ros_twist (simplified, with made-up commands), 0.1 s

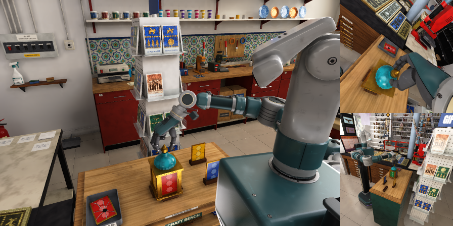R 482 179 1026, 0 0 -100, -16 99 0, 34, tips 15 22 124, 24 71 125, 6 71 125, -10 40 66, -21 39 59. Base. Camera -198 266 1482, 91 -15 -40, -17 -99 -2

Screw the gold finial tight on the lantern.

twist: {linear: {x: 0.002, y: -0.005, z: 0.003}, angular: {x: -0.02, y: 0.01, z: 2.08}}
gripper: {position: 0.034}
thumb: {thumb_x: 0.000, thumb_y: 0.000, thumb_z: 0.000}
index: {index_x: 0.000, index_y: 0.000, index_z: 0.000}
middle: {middle_x: 0.000, middle_y: 0.000, middle_z: 0.000}
ring: {ring_x: 0.000, ring_y: 0.000, ring_z: 0.000}
little: {little_x: 0.000, little_y: 0.000, little_z: 0.000}
cmd_vel: {linear: {x: 0.000, y: 0.000}, angular: {z: 0.00}}
